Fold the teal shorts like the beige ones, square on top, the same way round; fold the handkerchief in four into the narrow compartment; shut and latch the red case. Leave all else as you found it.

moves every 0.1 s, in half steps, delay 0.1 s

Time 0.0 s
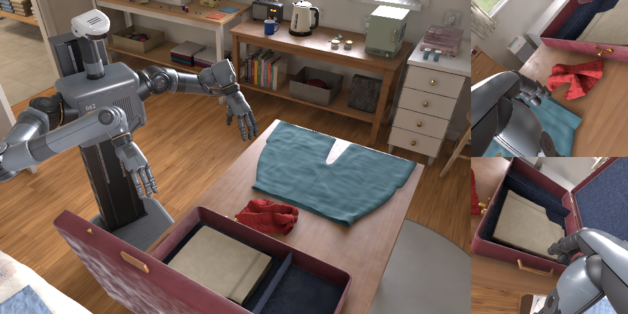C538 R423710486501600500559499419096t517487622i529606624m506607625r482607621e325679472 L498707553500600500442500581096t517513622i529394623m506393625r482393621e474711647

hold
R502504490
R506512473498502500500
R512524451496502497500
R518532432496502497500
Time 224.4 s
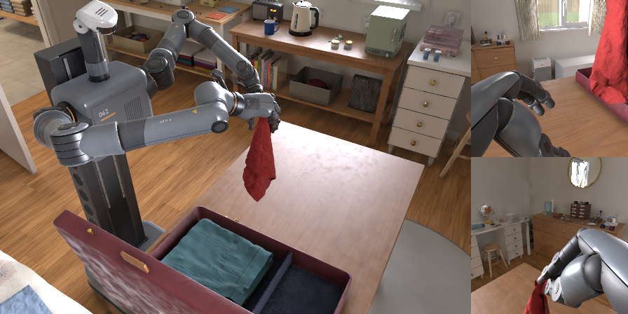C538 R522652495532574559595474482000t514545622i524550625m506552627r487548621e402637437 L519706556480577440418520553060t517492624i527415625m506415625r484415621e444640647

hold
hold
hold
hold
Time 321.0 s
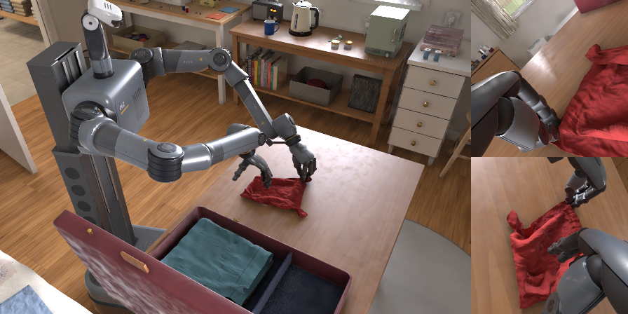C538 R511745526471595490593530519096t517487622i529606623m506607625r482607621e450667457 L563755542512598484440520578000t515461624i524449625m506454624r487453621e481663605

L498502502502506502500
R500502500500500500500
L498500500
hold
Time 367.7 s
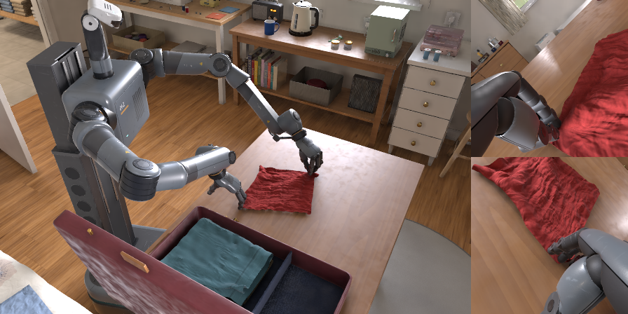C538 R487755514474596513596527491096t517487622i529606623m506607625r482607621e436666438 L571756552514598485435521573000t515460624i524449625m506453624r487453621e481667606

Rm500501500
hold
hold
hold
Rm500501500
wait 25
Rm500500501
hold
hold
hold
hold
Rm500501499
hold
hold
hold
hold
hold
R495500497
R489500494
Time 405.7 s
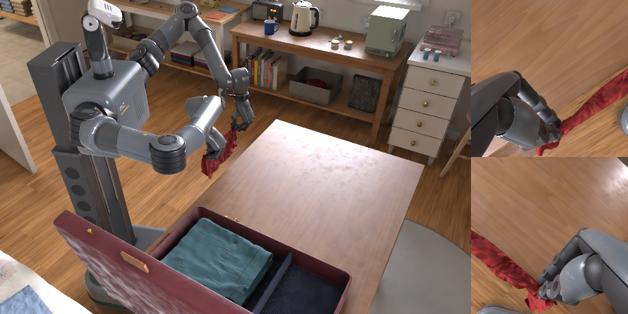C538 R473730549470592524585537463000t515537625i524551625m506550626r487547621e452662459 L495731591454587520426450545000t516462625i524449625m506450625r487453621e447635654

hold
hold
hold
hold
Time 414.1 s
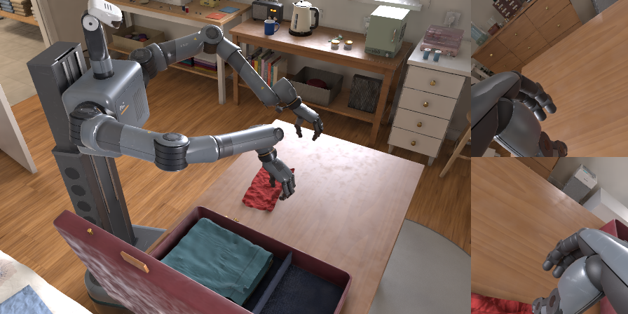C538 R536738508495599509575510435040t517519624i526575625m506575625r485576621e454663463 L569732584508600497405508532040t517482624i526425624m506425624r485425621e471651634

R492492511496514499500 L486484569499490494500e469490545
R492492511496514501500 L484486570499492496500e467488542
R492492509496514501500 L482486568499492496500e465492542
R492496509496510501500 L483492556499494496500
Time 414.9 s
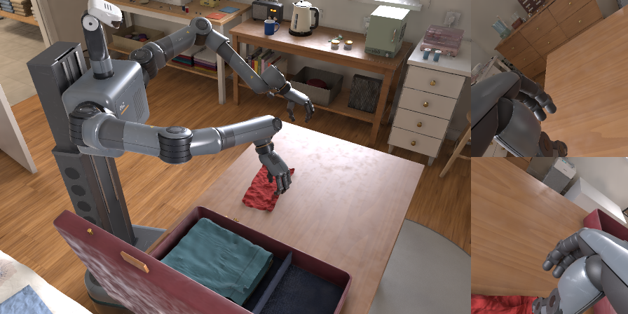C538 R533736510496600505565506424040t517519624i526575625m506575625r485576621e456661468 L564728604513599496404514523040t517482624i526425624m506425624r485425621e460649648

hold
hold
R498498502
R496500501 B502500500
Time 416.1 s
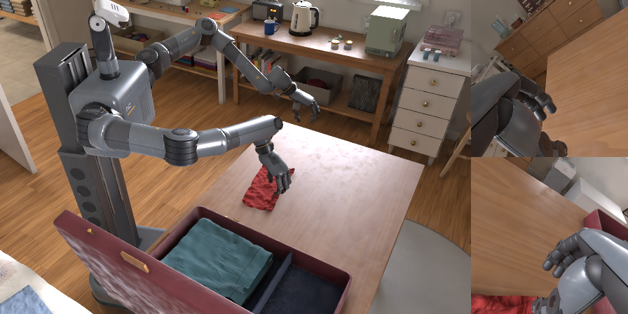C538 R533736511496600505565506424040t517519624i526575625m506575625r485576621e461660463 L571728602513599497404514523040t517482624i526425624m506425624r485425621e467648646

R473500505 B514500501
R473500505 B515500501
R471500504 B516500500
R468500506 B516500500
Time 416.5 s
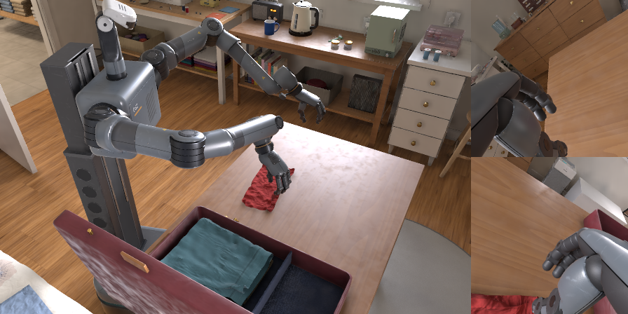C538 R533736511496600505565506424040t517519624i526575625m506575625r485576621e467659459 L578728601513599497404514523040t517482624i526425624m506425624r485425621e473648645

R468500506 B516500500
R468498506 B517500500
R468498506 B517500500
R468500506 B516500500
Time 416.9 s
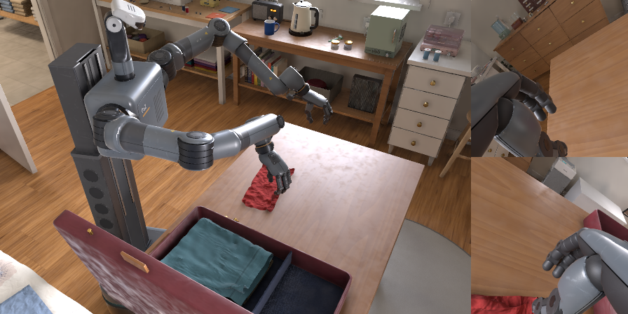C538 R533736511496600505565507424040t517519624i526575625m506575625r485576621e473658456 L585728600513599497404514523040t517482624i526425624m506425624r485425621e481648644

R468502506 B516500500
R468500506 B516500500
R473500505 B515500500
R473500505 B514500500
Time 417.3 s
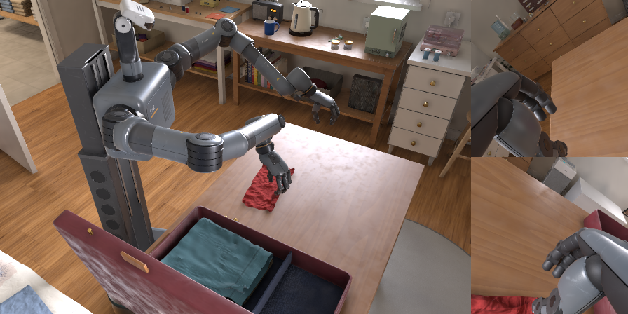C538 R534736510496600506565507425040t517519624i526575625m506575625r485576621e479657453 L592728599513599497404514523040t517482624i526425624m506425624r485425621e487648642

R474498505 B513500500
R476498505 B512500500
R479500504 B511500500
R481500502 B509500500
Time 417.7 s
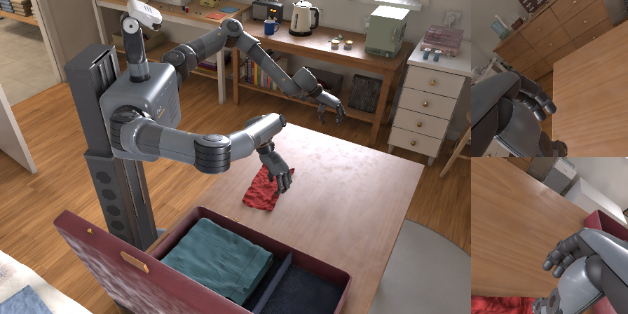C538 R534736511496600506565507425040t517519624i526575625m506575625r485576621e483656451 L597728598513599497404514523040t517482624i526425624m506425624r485425621e493648641

R483500503 B508500500
R485498503 B507500500
R489498502 B506500500
R494500501
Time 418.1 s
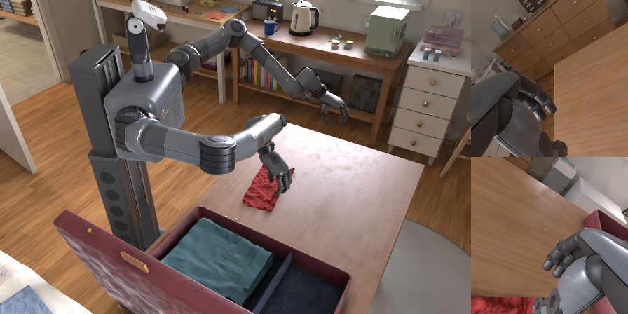C538 R534736510496600506565507424040t517519624i526575625m506575625r485576621e486656450 L600728597513599497404514523040t517482624i526425624m506425624r485425621e496648641

R496500501 B502500500
hold
hold
hold
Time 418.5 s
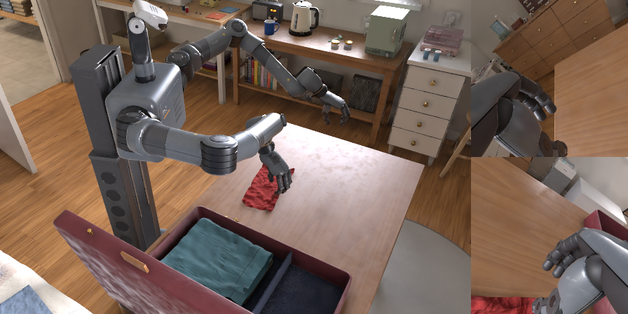C538 R534736511496600506565507424040t517519624i526575625m506575625r485576621e487656449 L600728597513599497404514523040t517482624i526425624m506425624r485425621e496648640

R499500504500508500500t500496500i500504500m500504500r500503500
R496500509498516500500t500495500i500505500m500505500r500505500
R494500517498524500500
R493500523498530500500
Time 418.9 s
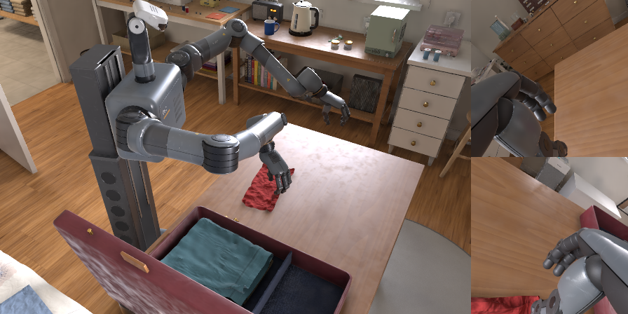C538 R533736512497600505557506418048t516514624i526579625m506580625r484580621e488657453 L600728597513599497404514523040t517482624i526425624m506425624r485425621e496648640

R495502524498534500500
R495502524498534500500
R493502525498534500500
R493504525498534500500e516510544
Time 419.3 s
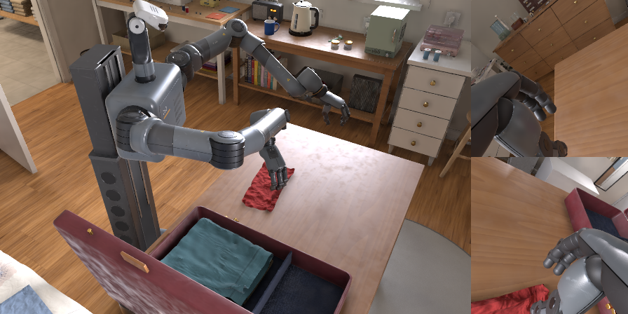C538 R532737517498600505537505407049t516514624i527579625m506580625r484580621e491660459 L600728597513599497404514523040t517482624i526425624m506425624r485425621e496648640

R493506525498532502500e513498547
R492504527498532502500e510490549
R492506527498534500500e510492551
R492510527498534500500e507500546
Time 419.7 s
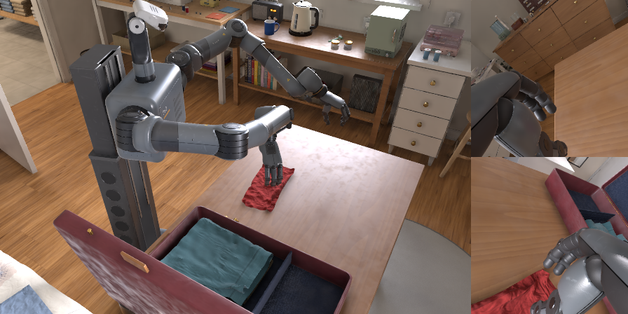C538 R531738523499600503509503400049t516514624i527580625m506580625r484580621e495660472 L600728597513599497404514523040t517482624i526425624m506425624r485425621e496649640

R492514527500534500500e505504544
R492520527500534500500e503506544
R494524529500532500500e503508546
R494528529500532500500e500518541
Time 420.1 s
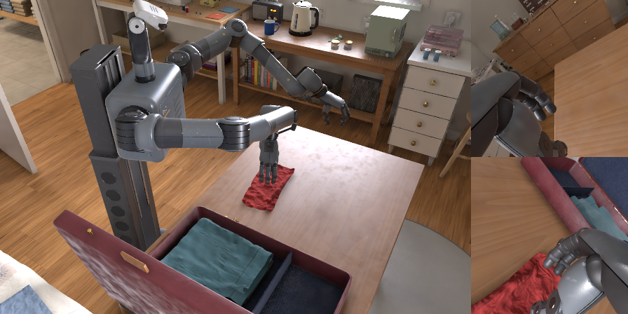C538 R529742530501600503483503402049t516514624i527580625m506580625r484580621e496661482 L600728597513599497404514523040t517482624i526425624m506425624r485425621e496648640

R492530529500534500500
R490532529500534500500
R493528523500526500500
R496520518500518500500
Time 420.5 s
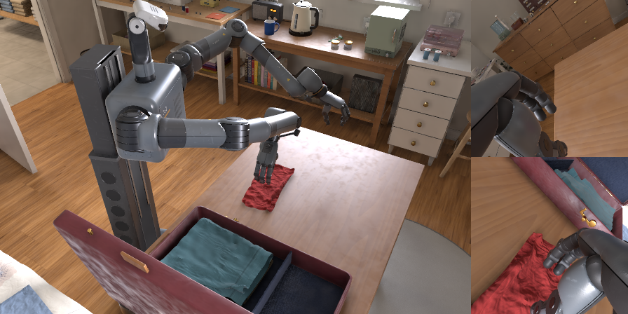C538 R528749536501600503460503408049t516514624i527580625m506580625r484580621e495668490 L600728597513599497404514523040t517482624i526425624m506425624r485425621e496649640

R498510510502510500500
hold
hold
hold
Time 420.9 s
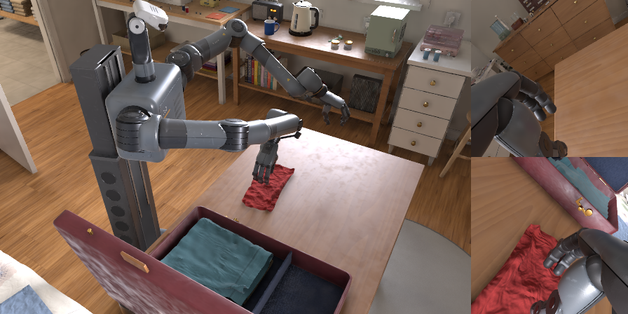C538 R528750537501600503456504410049t516514624i527580625m506580625r484580621e495670491 L600728597513599497404514523040t517482624i526425624m506425624r485425621e496649640

hold
R500506500
R500514500
R498520500
R498524500
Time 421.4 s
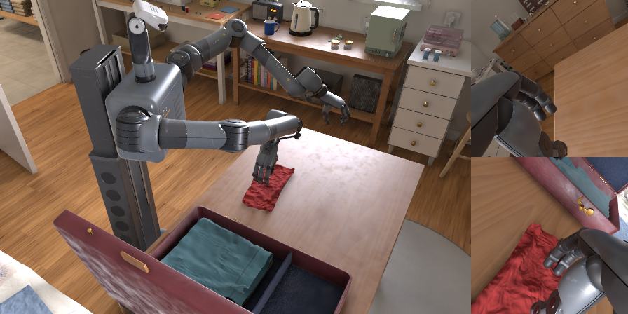C538 R528752537501600503456504410049t516514624i527580625m506580625r484580621e495671492 L600728597513599497404514523040t517482624i526425624m506425624r485425621e496649640

R500528500
R500528500
R500522500
R500516500
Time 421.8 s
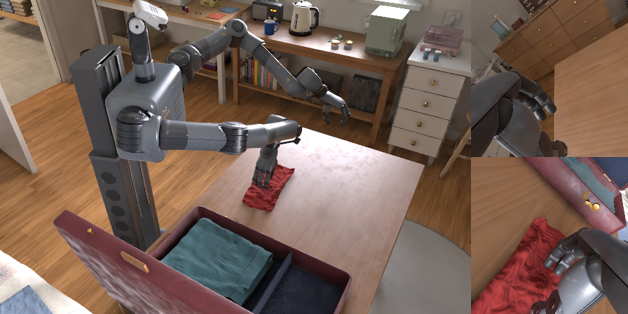C538 R528758537501600503456503410049t516514624i527580625m506580625r484580621e494675493 L600728597513599497404514523040t517482624i526425624m506425624r485425621e496649640

hold
hold
hold
R500504500t500505500i500497500m500497500r500497500
R500504502t500510500i499492500m500491500r501491500
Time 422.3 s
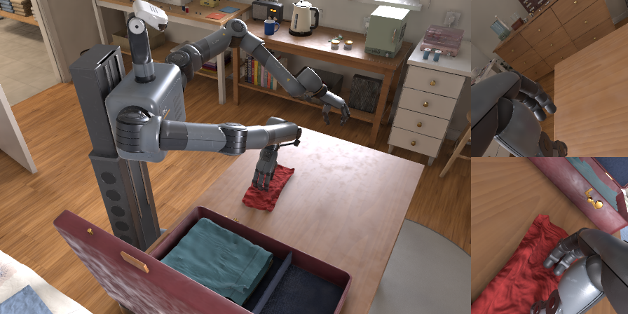C538 R528759537501600503456503410049t516514624i527579625m506580625r484580621e494675494 L600728597513599497404514523040t517482624i526425624m506425624r485425621e496649640

R501504504t500512500i499488500m500488500r501488500
R503504507t500505500m500495500r501494499
R504504509t500504500i500495500m500495500r500495499
R504504509t500502499i500499500m500499500r500495500
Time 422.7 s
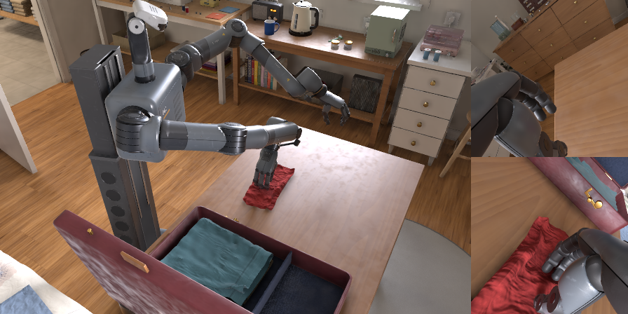C538 R528759537501600503456503410029t517524624i526569625m506570625r485570621e494676495 L600728597513599497404514523040t517482624i526425624m506425624r485425621e496649640

R503504507t501509498i500497499m500496499r501494500
R503504507t501515496i499493498m500495498
R503504507t501514496i499492498
Rt500495501i500503501m500501501r500502500
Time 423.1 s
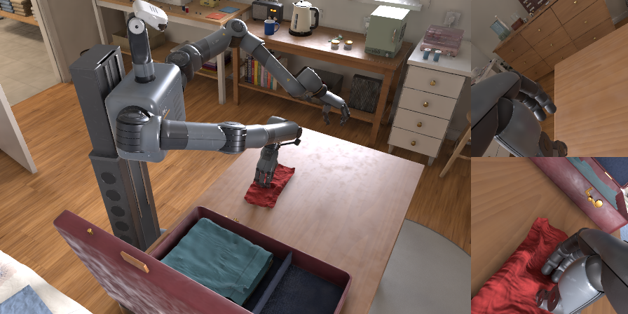C538 R529759539501600503456503410017t517533622i525566624m506566624r486564621e493676496 L600728597513599497404514523040t517482624i526425624m506425624r485425621e496649640

R502500502t500496502i500502501m500500501r500498500
Rt500499501i500501501
R500502500t499494501i500503501m500502500r500503500
hold
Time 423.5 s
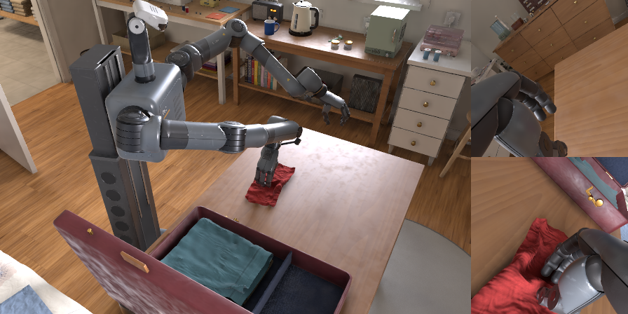C538 R529759539501600503456503410014t517534622i525564624m506565624r486562621e493676497 L600728597513599497404514523040t517482624i526425624m506425624r485425621e496649640

Ri500504501
Rt500497501i500505502
R500500500498500500500t500496501i501508502m500503501r500503500
R500498500495500503500i501509501r500503500
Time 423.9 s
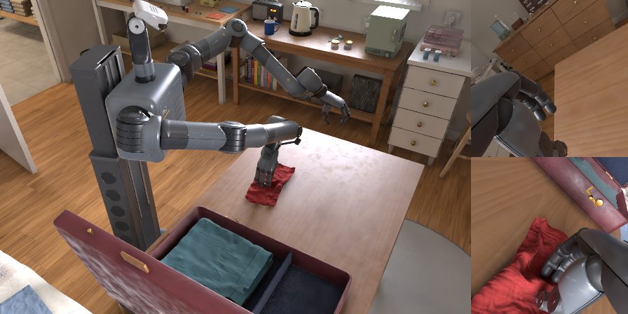C538 R529759540501600503456503410022t516527623i525565624m506567624r486567621e493676497 L600728597513599497404514523040t517482624i526425624m506425624r485425621e496649641

R502498502493500505500i501508501
R503498505491500506500m500501500
R503498505489500506500i500499500
R501498504487500505500i500496499
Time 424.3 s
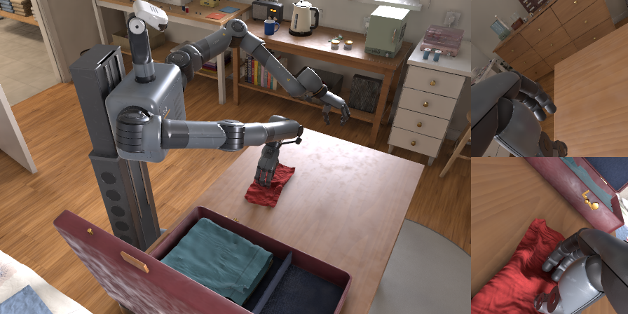C538 R530759540498600497456496410031t516524624i526574626m506570625r485570621e491678504 L600728597513599497404514523040t517482624i526425624m506425624r485425621e496649640

R501498504489500504500
R500500502
hold
Rt501499499
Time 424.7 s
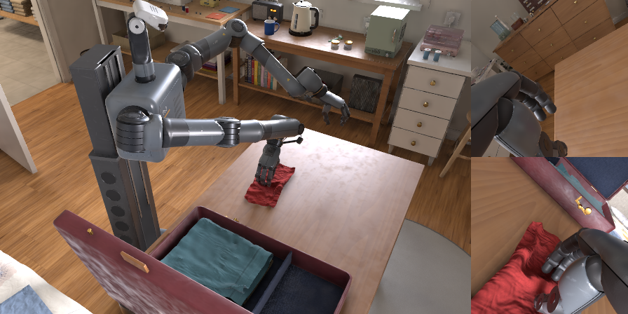C538 R530758541495599491456490411029t516524624i526570625m506570625r485570621e489680509 L600728597513599497404514523040t517482624i526425624m506425624r485425621e496649640

hold
R500502500
R500506500
R500506500
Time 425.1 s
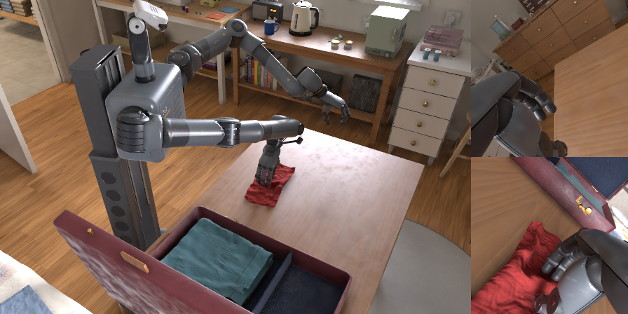C538 R530759541495599491456490411030t517524623i526570625m506570625r485570621e489680509 L600728597513599497404514523040t517482624i526425624m506425624r485425621e496649640

R500506500t500499501
hold
hold
R497506495500500500500t500499501i500499500m500498500r500498500
R496506491502500498500t500503501i500495500m500495500r500495500
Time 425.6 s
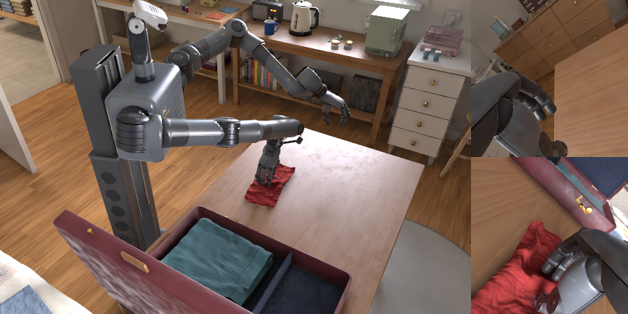C538 R530759541496600491456490411029t517525623i526570625m506570625r485570621e489679509 L600728597513599497404514523040t517482624i526425624m506425624r485425621e496649640

R496506491t500504500m500495500
R496508491t500506500i500495500m500494500r500495500
R496506491t500506500i500495500m500494500r500495500
R494506491500500500500i500495500m500494500r500495500
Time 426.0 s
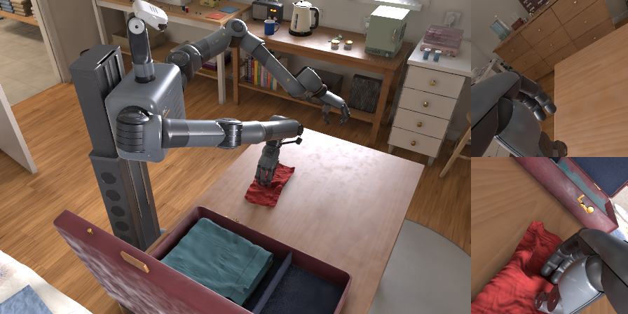C538 R529759539497600493456492410020t517527624i525565625m506564625r486564621e491678505 L600728597513599497404514523040t517482624i526425624m506425624r485425621e496649640

R494506489t500506500i500495500m500494500r500495500
R496506491t500506500i500495500m500494500r500495500
R496506491500500502500t501506500i500495500m500494500r500495500
R496506491t501507500i499495500m500494500r500495500
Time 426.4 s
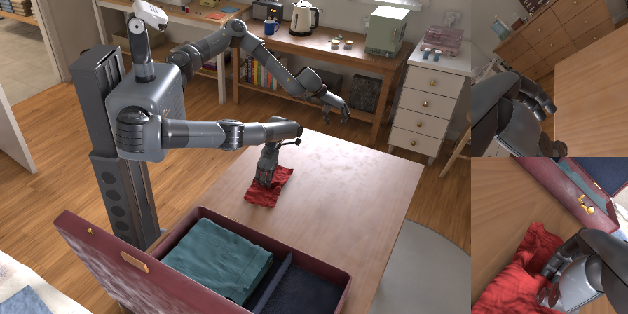C538 R528759538497600494456493410008t516533624i525558625m506556625r486558621e492677502 L600728597513599497404514523040t517482624i526425624m506425624r485425621e496649640

Rt501507500i499494500m500494500r500495500
Rt501508499i499494500m500494499r500495500
Rt501504499i499493499r500495500
R498506498500500500500t501509497i500495498r500495500
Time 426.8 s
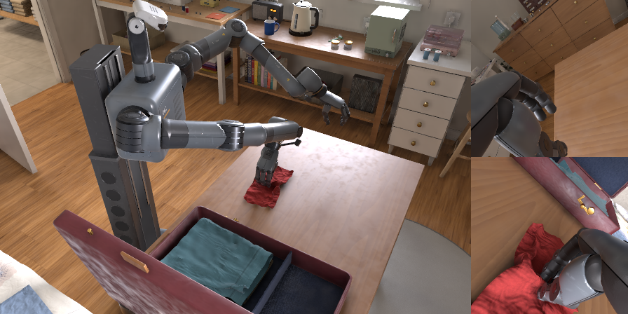C538 R528759537497600494456493410000t516536625i524554626m506551626r487552621e492677501 L600728597513599497404514523040t517482624i526425624m506425624r485425621e496649640

Rt502516495i499492497m500495497
Rt503524492i499490495m500493496
Rt503526491i499490495
hold
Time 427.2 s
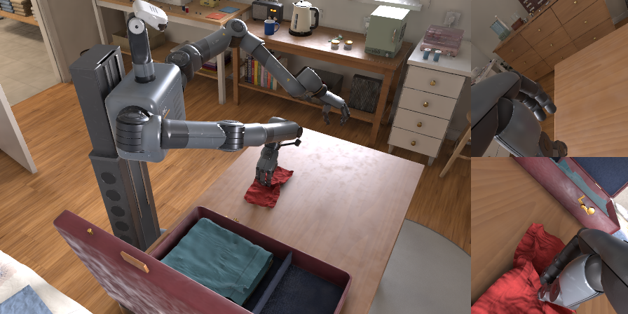C538 R528759537497600494456493410000t515536625i524550625m506550626r487547621e492677501 L600728597513599497404514523040t517482624i526425624m506425624r485425621e496649640

Rm500492497
hold
Rt504526491m500491496
R498500500i499489496
R498492500
R500480500502500500500
R500470500502500498500
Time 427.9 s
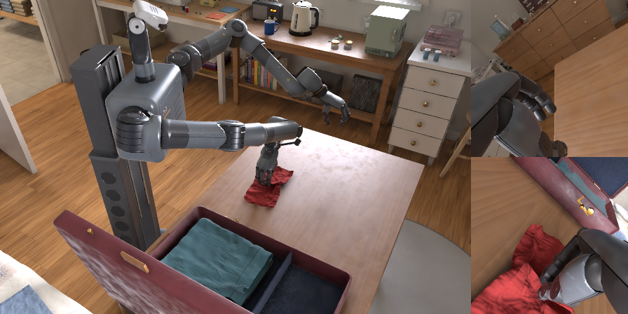C538 R528757537497600494456494410000t516537625i524550625m506550626r487547621e493676500 L600728597513599497404514523040t517482624i526425624m506425624r485425621e496649640

R500466498502500498500
R500466498
R500466500502500500500
R500466502502500498500
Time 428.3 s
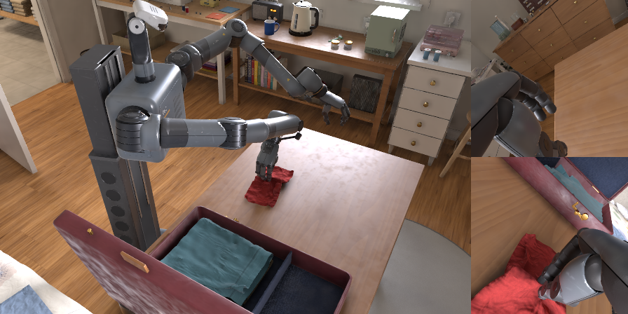C538 R528750537498600496456495410000t516538625i524551625m506550626r487547621e494671496 L600728597513599497404514523040t517482624i526425624m506425624r485425621e496649640

R500466500
R498466498502500500500
R500466498e503466495
R500468500502500498500e504464499
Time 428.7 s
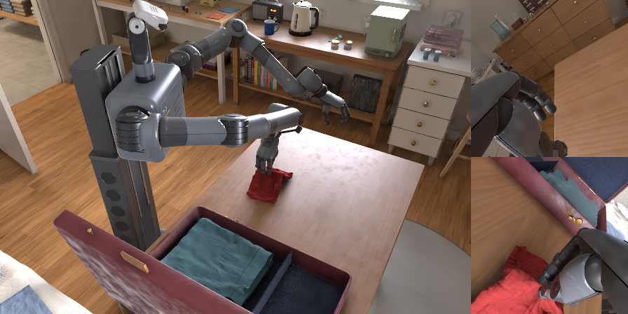C538 R528742537498600497456497410000t516538625i524551625m506550626r487547621e495665494 L600728597513599497404514523040t517482624i526425624m506425624r485425621e496648640

R500468500e503464495
R498468500e499464494
R500466498502502500500
R503468496
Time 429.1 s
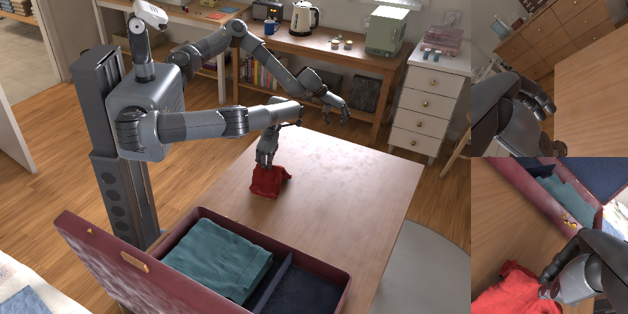C538 R528735537499600499456498410000t516538625i524551625m506550626r487547621e495658493 L600728597513599497404514523040t517482624i526425624m506425624r485425621e496648640

R505468495
R504468493e497470493
R504468491500502500500e495462493
R506468493502502498500
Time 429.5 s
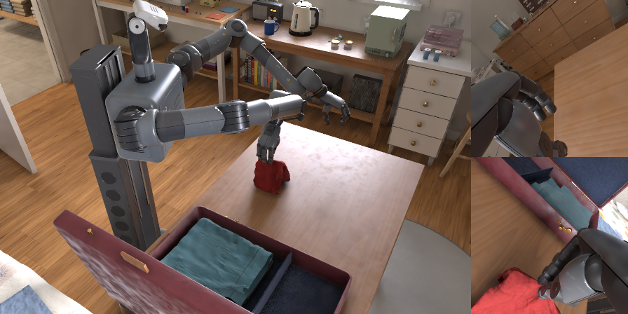C538 R529728535499600499455499411000t516538625i524551625m506550626r487547621e495652491 L600728597513599497404514523040t517482624i526425624m506425624r485425621e496648640

R505474495
R503482495
R503492496
hold
